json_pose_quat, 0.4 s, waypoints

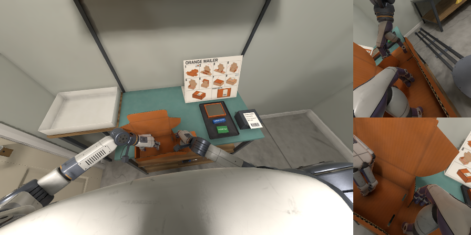R 372 -62 879, -1 29 -96, 100 9 1, 53, tips 15 16 125, 21 83 126, 4 85 125, -12 87 122, -27 87 109. L 364 110 867, 0 0 -100, -3 100 0, 58, tips 15 -11 124, 24 -87 125, 6 -81 125, -10 -40 59, -21 -40 54. Base. Head -9 57. Camera 116 -12 1568, 53 -8 -84, -15 -99 0
{"right": {"position": [0.372, -0.062, 0.879], "rotation": [0.104, -0.666, -0.731, -0.105], "gripper": 0.053, "thumb": [0.015, 0.016, 0.125], "index": [0.021, 0.083, 0.126], "middle": [0.004, 0.085, 0.125], "ring": [-0.012, 0.087, 0.122], "little": [-0.027, 0.087, 0.109]}, "left": {"position": [0.364, 0.110, 0.867], "rotation": [0.002, -0.016, 1.000, 0.000], "gripper": 0.058, "thumb": [0.015, -0.011, 0.124], "index": [0.024, -0.087, 0.125], "middle": [0.006, -0.081, 0.125], "ring": [-0.010, -0.040, 0.059], "little": [-0.021, -0.040, 0.054]}, "base": [0.000, 0.000, 0.000], "head": [-0.151, 1.001]}

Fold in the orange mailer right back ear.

{"right": {"position": [0.382, -0.001, 0.876], "rotation": [-0.010, -0.684, -0.719, -0.124], "gripper": 0.055, "thumb": [0.015, 0.014, 0.124], "index": [0.021, 0.082, 0.125], "middle": [0.004, 0.084, 0.125], "ring": [-0.012, 0.083, 0.122], "little": [-0.027, 0.084, 0.109]}, "left": {"position": [0.363, 0.114, 0.856], "rotation": [0.000, -0.015, 1.000, 0.005], "gripper": 0.057, "thumb": [0.015, -0.011, 0.125], "index": [0.024, -0.084, 0.125], "middle": [0.006, -0.082, 0.125], "ring": [-0.010, -0.041, 0.062], "little": [-0.021, -0.040, 0.056]}, "base": [0.000, -0.001, 0.000], "head": [-0.150, 1.000]}
